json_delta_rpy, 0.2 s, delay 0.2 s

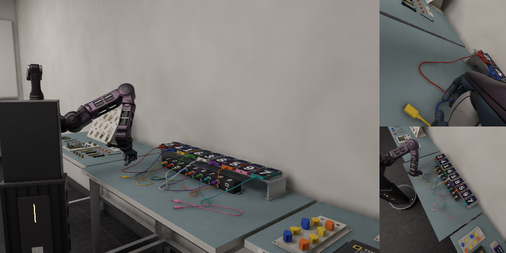R 56 -430 72, 0 0 -100, 91 -42 0, 8, tips 15 25 90, 15 55 91, 5 36 62, -9 34 55, -18 33 50. Base. Camera -1629 -330 569, 95 -25 -17, -25 -97 1

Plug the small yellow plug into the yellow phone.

{"arm": {"position": {"x": 0.9, "y": 0.6, "z": -24.4}, "rotation": {"roll": 0.1, "pitch": -0.1, "yaw": -0.8}}}
